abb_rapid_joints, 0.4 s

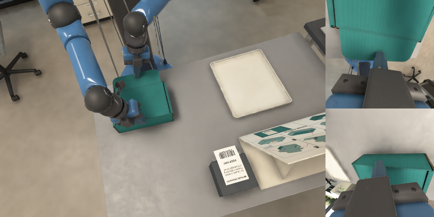R joints -14 22 68 22 -85 13, 550 -14 94, 0 38 -93, 0 -93 -38, 0. L joints -36 -10 110 5 -86 37, 345 -3 98, 14 -21 -97, 0 -98 21, 0. Torso joints 798. Base. Camera 862 73 805, -43 0 -90, 19 98 -10
T_ROB_R: MoveAbsJ [-14.0,21.8,67.7,21.7,-84.6,12.6], vmax, fine, tool0;
T_ROB_R: g_MoveTo 0.0;
T_ROB_L: MoveAbsJ [-36.3,-10.3,109.5,4.8,-85.5,37.5], vmax, fine, tool0;
T_ROB_L: g_MoveTo 0.0;
Set_torso [798.5];
Set_base [0.0,0.0,0.0];

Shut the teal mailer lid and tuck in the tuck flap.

T_ROB_R: MoveAbsJ [-14.0,21.8,66.7,21.7,-83.6,12.2], vmax, fine, tool0;
T_ROB_R: g_MoveTo 0.4;
T_ROB_L: MoveAbsJ [-35.7,-9.2,101.5,6.2,-80.4,36.0], vmax, fine, tool0;
T_ROB_L: g_MoveTo 0.4;
